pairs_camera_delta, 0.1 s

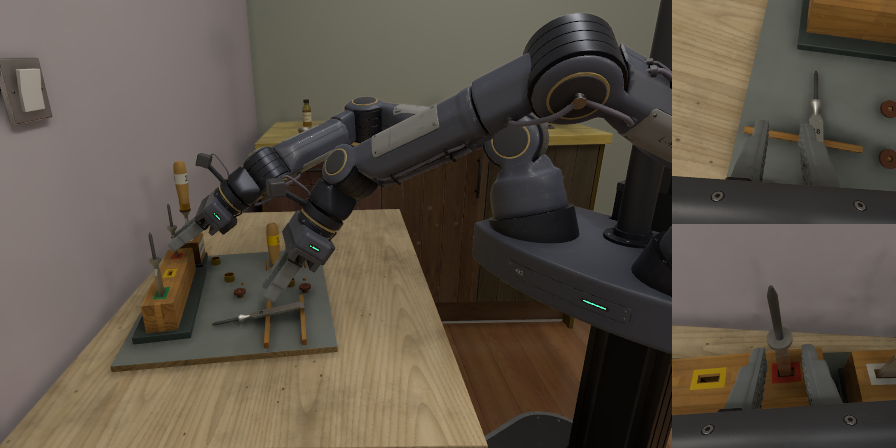R -309 32 884, -79 60 9, -15 -34 93, 30. L -102 102 722, -57 81 17, -20 -33 92, 25. Base. Camera 436, -3 -94 -35

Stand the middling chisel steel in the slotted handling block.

R: position x=+3 y=-2 z=-1 rotation rx=+0.0 ry=-0.2 rz=-0.1 | L: position x=+0 y=+0 z=+2 rotation rx=+0.0 ry=+0.1 rz=-0.3 | base forward=+0 left=+0 turn_left=+0.0
